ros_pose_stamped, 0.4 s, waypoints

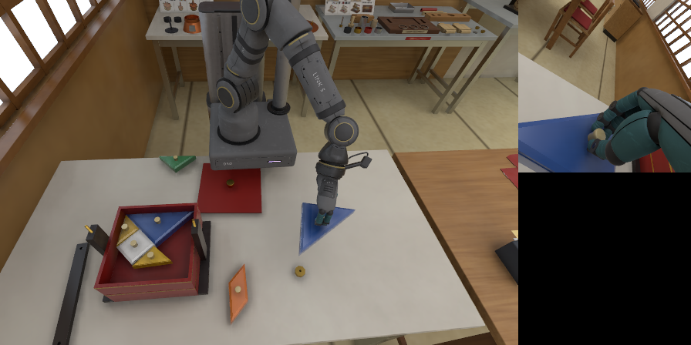R 443 186 198, 0 0 -100, 93 -38 0, 7, tips 13 29 104, 20 50 105, 5 48 105. Base. Camera 747 -20 754, -63 9 -77, 10 99 4
pose: {position: {x: 0.4429, y: 0.1861, z: 0.1976}, orientation: {x: 0.830, y: 0.558, z: 0.003, w: 0.000}}
gripper: {position: 0.0068}
thumb: {thumb_x: 0.0127, thumb_y: 0.0293, thumb_z: 0.1040}
index: {index_x: 0.0198, index_y: 0.0499, index_z: 0.1051}
middle: {middle_x: 0.0051, middle_y: 0.0476, middle_z: 0.1052}
base: {forward: 0.0000, left: 0.0000, turn_left: 0.000}

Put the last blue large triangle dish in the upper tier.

pose: {position: {x: 0.5135, y: 0.0429, z: 0.2586}, orientation: {x: 0.741, y: 0.672, z: 0.006, w: 0.009}}
gripper: {position: 0.0000}
thumb: {thumb_x: 0.0128, thumb_y: 0.0382, thumb_z: 0.1011}
index: {index_x: 0.0190, index_y: 0.0463, index_z: 0.1038}
middle: {middle_x: 0.0047, middle_y: 0.0429, middle_z: 0.1034}
base: {forward: 0.0002, left: 0.0001, turn_left: 0.000}
